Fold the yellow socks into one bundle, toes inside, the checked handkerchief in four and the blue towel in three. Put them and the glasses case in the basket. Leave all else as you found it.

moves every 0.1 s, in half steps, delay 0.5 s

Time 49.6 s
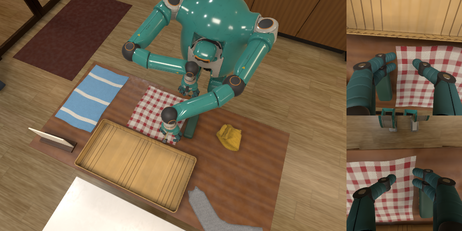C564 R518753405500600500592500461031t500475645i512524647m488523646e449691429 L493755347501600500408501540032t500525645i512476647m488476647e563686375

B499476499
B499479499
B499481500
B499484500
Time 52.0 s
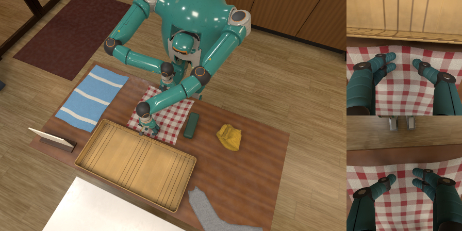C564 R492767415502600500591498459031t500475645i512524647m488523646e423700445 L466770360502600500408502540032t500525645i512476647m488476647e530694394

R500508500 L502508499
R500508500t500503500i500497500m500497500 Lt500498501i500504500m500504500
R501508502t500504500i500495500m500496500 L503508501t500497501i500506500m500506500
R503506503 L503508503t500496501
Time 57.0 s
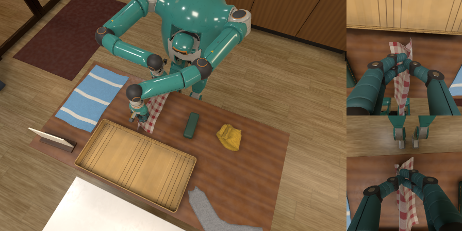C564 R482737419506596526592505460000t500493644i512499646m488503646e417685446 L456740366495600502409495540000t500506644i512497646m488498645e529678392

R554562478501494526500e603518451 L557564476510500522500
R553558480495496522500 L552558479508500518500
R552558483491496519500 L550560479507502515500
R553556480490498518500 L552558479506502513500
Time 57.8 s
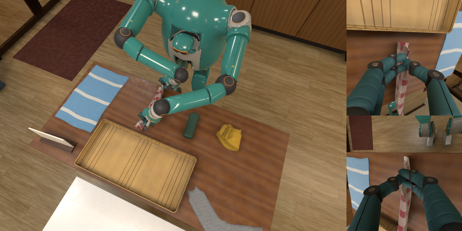C564 R489744416464586537584547473000t500493644i512499646m488503646e447673429 L463747363457588518419453536000t500505644i512497646m488498645e558693380

R540544486492498512500 L538546483506500508500
R530532489494498507500 L529532487503500507500
R515516493495498504500 L515516495
L504506498
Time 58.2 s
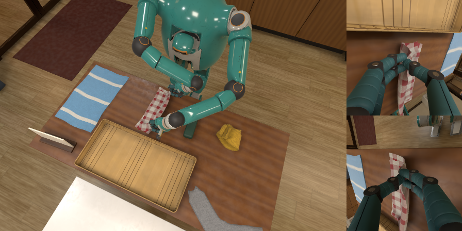C564 R500756411452582531577556471000t500493644i512499646m488503646e466682425 L474758358449583522424444534000t500505644i512497646m488498645e570702380

R500500500
hold
hold
hold
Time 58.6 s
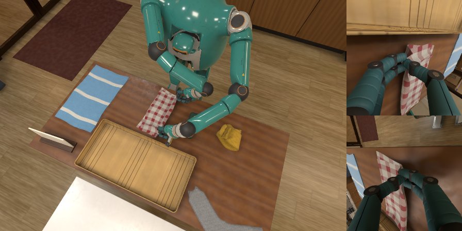C564 R508766408444579526572562468000t500493644i512499646m488503646e482689427 L482768354444579525428438532000t500505644i512497646m488498645e576709382

R502498499i500481488m500481489 L504498498
R505498498t500518490i500487492m500487493 L505496498t500483491i500515492m500513493
R511494495t500500498i500506498m500503498 L509494496t500501498i500498498m500496499
R515490495t500489501i500517500m500514500 L515490495t500512501i500487500m500485501
R521480493t500486502i500519501m500515501 L523480492t500515502i500485500m500483501
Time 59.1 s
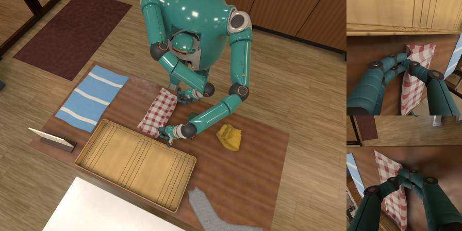C564 R509766408443579525572562468000t500493644i512499646m488503646e483690427 L483769354443579524428438532000t500505644i512497646m488498645e576709382

R524472489500498496500t500491503i500512502m500509502 L524472491500498496500t500510503i500491501m500490501
R516468491495492480500t500492501i500510501m500508501e472462491 L515466493495492480500t500509502i500491501m500491501
R501466497492486464500i500505500e416448484 L502466499492484464500
R486464502489482452500t500495500i500505500m500506500e377448486 L490464507489478452500t500505500i500494500m500494500
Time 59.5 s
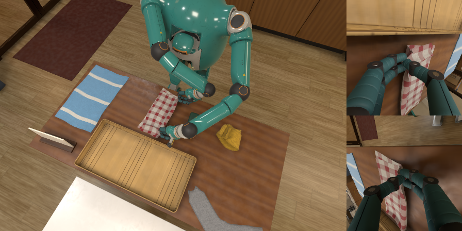C564 R510766407444579525572562468000t500493644i512501646m488504646e485690427 L484768353443579524428438532000t500505644i512496646m488498646e577709382

R478470505489476448500m500503500 L489472514489474448500i500497500m500497500
R470476501493468457500t500497500i500503500m500504500 L490476518493468457500t500503500i500497500m500497500
R460486494498460468500t500497500i500503500m500503500 L498488525497458469500t500503500i500497500m500497500
R450498488502450479500 L504498533500448480500
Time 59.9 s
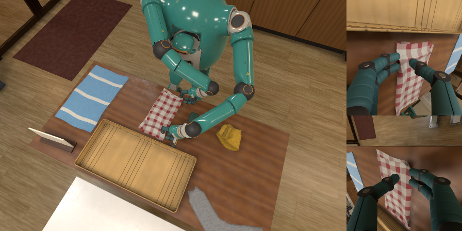C564 R515761405448582523576557469018t500482646i512517647m488517647e485686427 L488763352448582522424443531018t500518646i512484646m488483646e581704380

R440504484502444486500t500498500i500502500m500502500 L507502539501442488500t500502500i500497500m500497500
R434510482504442489500 L508506541503440492500
R434510480502440490500t500498500i500502500m500502500 L509510544503440492500t500502500i500498500
R434510480502440490500e442496527 L509510544503440492500
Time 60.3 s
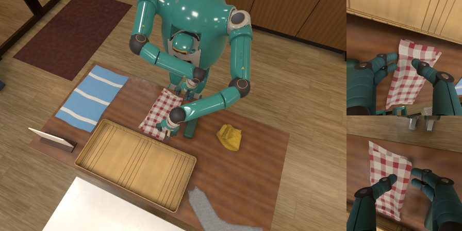C564 R511754405475597509595526482028t500477646i512522647m488522647e459677426 L487757354476597509405474518028t500523646i512478647m488478647e571692377

R434510480502440490500t500498500i500502500m500502500e444494528 L509510544503440492500i500499500m500499500
R434510480502440490500 L507510545505440491500i500499500
R434510480502440490500t500498500i500502500m500502500 L510512546505440491500t500502500i500498500m500498500
R433508478502440490500 L509510544503440492500
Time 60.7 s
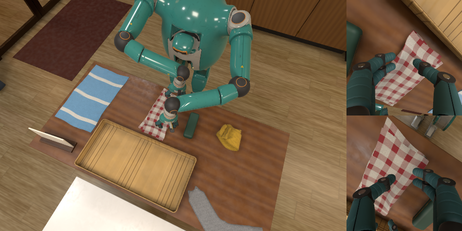C564 R499755402485599503597514521033t500474646i512524647m488524647e442677430 L489757362485599502403486478034t500526646i512475647m488475647e570690377

R438508480502444490500 L510510542502442490500m500498500
R449508484501454493500 L508508536503452492500
R464506488500466496500 L505504524502466495500
R480504494501480497500 L502504514501482497500
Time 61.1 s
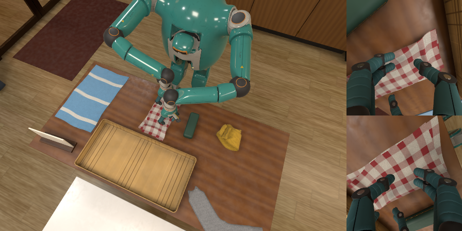C564 R485757398492600500579506562037t500472646i512526647m488526647e429677437 L491759371492600499422493438036t500527646i512474647m488474647e570691377

hold
L500500500
hold
hold
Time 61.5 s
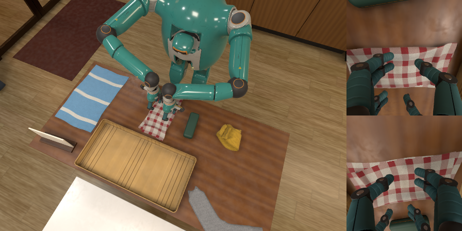C564 R472759393499600500549501587039t500471646i512528647m488527647e421679443 L493761380499600499452499412040t500529646i512472647m488472647e569693378

hold
R503512501500502500500 L498512501500502500500
R505534502500506500500 L496534502500506500500
R507544501500510500500 L497546503500510500500
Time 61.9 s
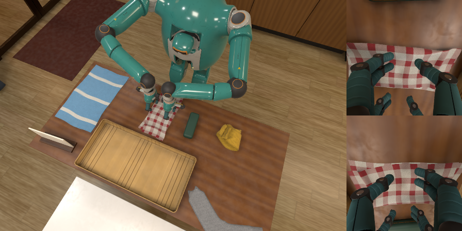C564 R469759393500600500541500591039t500471646i512528647m488528647e419679444 L493761382500600500459500409040t500529646i512472647m488472647e568694378

R507536501500512500500 L497538503500512500500
R504524500500510500500 L496524502500508500500
R501514502 L498514501500504500500
R500508500 L500510500
R500508500 L502510499
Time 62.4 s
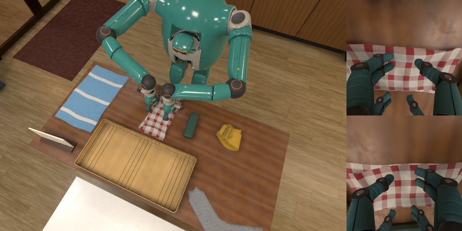C564 R470764393500600501544499590039t500471646i512528647m488528647e420682444 L493766382500600500457500410040t500529646i512472647m488472647e568695379

R500508500 L502510499
R500508500
R500510500
hold
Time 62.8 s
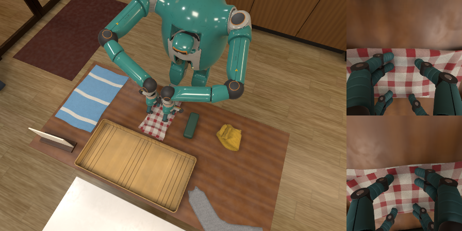C564 R471768393500600501549500587039t500471646i512528647m488528647e421685443 L492771383500600500452500412040t500529646i512472647m488472647e567699379

R499508503t500505500i500495500m500495500 L500508500t500494499i500505500m500504500
L498508501
R496506502i500495500m500495500
Rt500505500i500495500m500495500 L497506499t500495500i500504500m500504500
Rt500505500i500495500m500495500 Lt500496500i500504500
R499506503i500495500m500495500 L499504498t500496501i500504501m500503501
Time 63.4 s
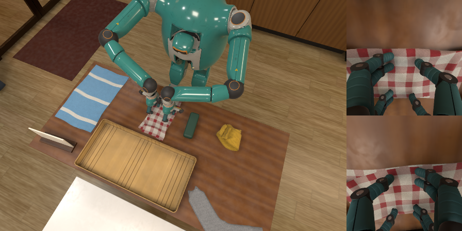C564 R470769393500600500548500587039t500471645i512528647m488528647e421686443 L492771383500600500452500412040t500529646i512473646m488472646e567699380

Rt500504500i500495500m500494500 Lt500496501i500504501m500503501
Rt500504500i500495500m500494500 Lt500495500i500504500m500503501
Rt500504500i500495500m500494500 Lt500494500i500505500m500504500
Rt500504500i500495500m500494499 L501508497t500494499i500505500m500505500
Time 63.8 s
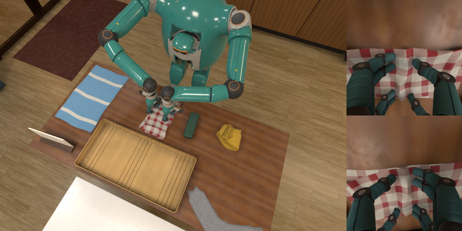C564 R470769393500600500548500588030t500476645i512523646m488523647e421686443 L492771383500600501452501412030t500523645i512476646m488476646e566699380

Rt500504500i500495500m500494499 Lt500494500i500505500
Rt500504500i500495500m500494500 L502506499t500495500i500505500m500504500
Rt500504500i500495500 Lt500495500i500505500m500504500
Rt500504500i500495500m500495500 L502508499t500495500i500505500m500504500
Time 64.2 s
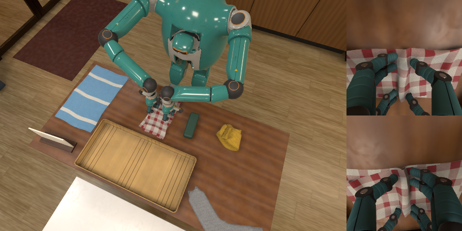C564 R470769393500600500548500588021t500480645i512518646m488518647e421686443 L492771383500600500452500412022t500519646i512480647m488479646e566699380

R499508503t500504500i500495500m500494499 Lt500494500i500505500m500504500
R498508501t500504501i500495500m500494500 Li500505500m500504500
Rt500499500i500495500m500494500 Lt500499500i500506500m500505500
Ri500495500m500494500 Lt500500499
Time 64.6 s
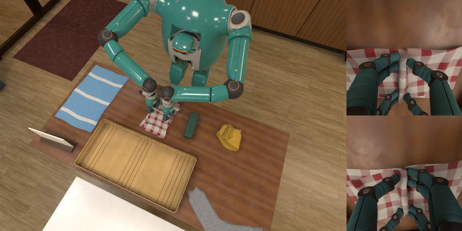C564 R470769393500600500548500588011t500484645i512513646m488512646e421686443 L492771383500600500452500412011t500513646i512485647m488483646e566699380

Ri500494499m500493499 Li500502499m500506500
Ri500494500 Lm500506499
R497508499i500494500m500499499 Lm500506499
Rt500511496i500493496m500492496 L501508497t500489495i500509496m500508496
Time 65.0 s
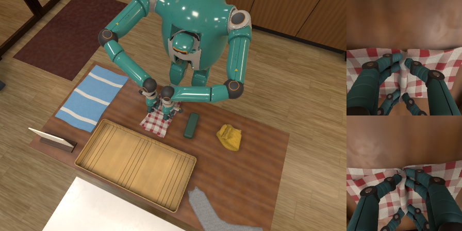C564 R470769393500600500548500588004t500487645i512509647m488507647e421686443 L492771383500600500452499412005t500509646i512489647m488486647e566699380

Rt500521490i500485491m500484491 Lt500479489i500517492m500515493
Rt500529484i500480487m500478487 Lt500472483i500523488m500521489
Ri500482489m500479488 Li500522489
Rt500525486m500480489
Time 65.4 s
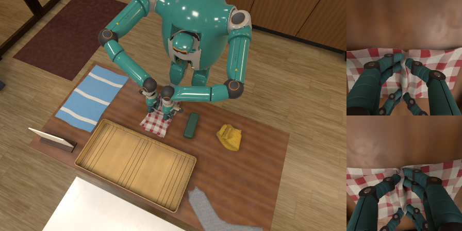C564 R470769394500600500548500588003t500484646i512505647m488503647e421686443 L492771383500600500452500412004t500510646i512490647m488489647e566699380

Lt500476485
R498504501 L501504497
R494486492501498502500 L498488492500498500500
R489464481501496502500 L495466485500496500500
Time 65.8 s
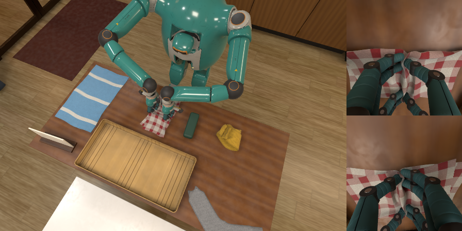C564 R470769393500600500548500588000t500487644i512501645m488501645e421686443 L492771383500600500452500412000t500507644i512492646m488490646e566699379

R486448474500494500500 L494450481500494500500
R486448474500494500500 L493450484500494500500
R490468483 L495470489
hold
R500502500
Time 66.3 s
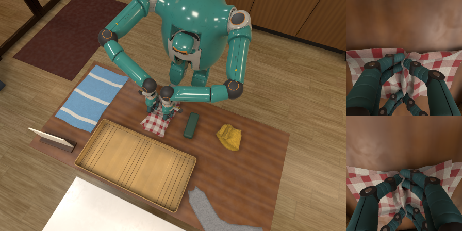C564 R470767392500600500547500588000t500488644i512500645m488500645e421685443 L491769382500600500453500412000t500506644i512493646m488491646e566698379

hold
R499500498 L499498498
R492486486498500501500 L493484485498498501500
R484466470495500502500 L484464470495498502500
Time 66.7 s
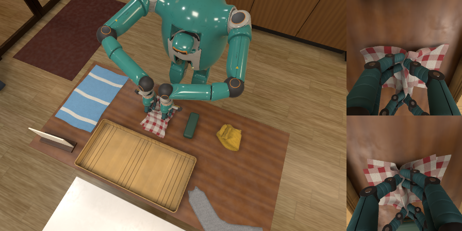C564 R467758387500600500545500590000t500488644i512500644m488500645e421680443 L490761379500600500456500410000t500506644i512493646m488491646e565693378

R476446452491500504500 L477444454491500504500
R471434441489500505500 L472434443489500505500
R470430435489500505500e516460491 L469428437489500505500
R469430433487500506500 L468428435487500506500
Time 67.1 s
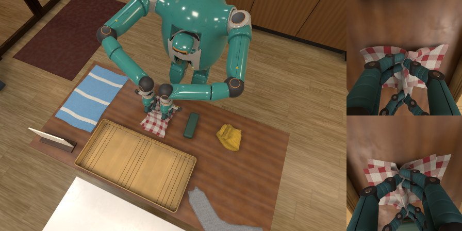C564 R467758387499600500545500590000t500488644i512500644m488500645e421680442 L490760378500600500456500410000t500506644i512493646m488491646e565693378

R466434430485500507500 L467432432485500507500
R466442430485500507500 L467438432484500507500
R474462444480500509500 L472460444480500509500
R485488467477500513500 L484488465476500511500
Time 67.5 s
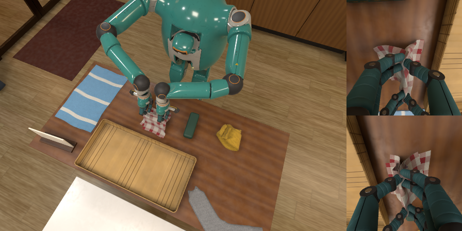C564 R462745376496600493544508589000t500488644i512500644m488500645e422675441 L484748368497600493456492410000t500506644i512493646m488491646e562687378

R502526505477500513500 L503526503476500511500
R517552536476500511500 L518552536478500510500
R524564553480500509500e468512521 L526564552480502509500
R525562555484500507500 L526562552483502510500
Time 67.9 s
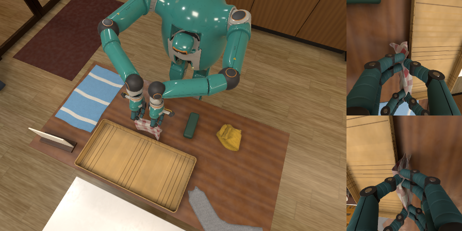C564 R455732361492598483544519588000t500488644i512500644m488500645e427669439 L477734353492598482457480412000t500507644i512493646m488491646e556678379

R525560555485500507500 L526562552484500509500
R527560554487500506500 L524560553485500507500
R524556553487500506500 L523558551487500506500
R524558553487500506500 L525558550487500506500
